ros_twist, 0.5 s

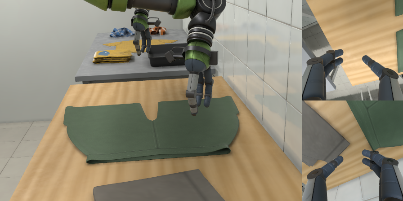R 619 -229 176, -1 0 -100, 44 90 0, 46, tips 0 -32 146, 12 31 147, -12 31 147. L 495 541 165, -1 0 -100, -41 -91 0, 46, tips 0 32 146, 12 -31 146, -12 -31 146. Base. Camera 486 -1165 500, 2 95 -31, 100 -4 -5

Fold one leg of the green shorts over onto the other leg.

right_twist: {linear: {x: 0.005, y: 0.043, z: -0.011}, angular: {x: 0.00, y: 0.00, z: 0.70}}
right_gripper: {position: 0.046}
right_thumb: {thumb_x: 0.000, thumb_y: 0.000, thumb_z: 0.000}
right_index: {index_x: 0.000, index_y: 0.000, index_z: 0.000}
right_middle: {middle_x: 0.000, middle_y: 0.000, middle_z: 0.000}
left_twist: {linear: {x: 0.065, y: -0.065, z: -0.002}, angular: {x: 0.00, y: 0.00, z: 0.73}}
left_gripper: {position: 0.047}
left_thumb: {thumb_x: 0.000, thumb_y: 0.000, thumb_z: 0.000}
left_index: {index_x: 0.000, index_y: 0.000, index_z: 0.000}
left_middle: {middle_x: 0.000, middle_y: 0.000, middle_z: 0.000}
cmd_vel: {linear: {x: 0.000, y: 0.000}, angular: {z: 0.000}}
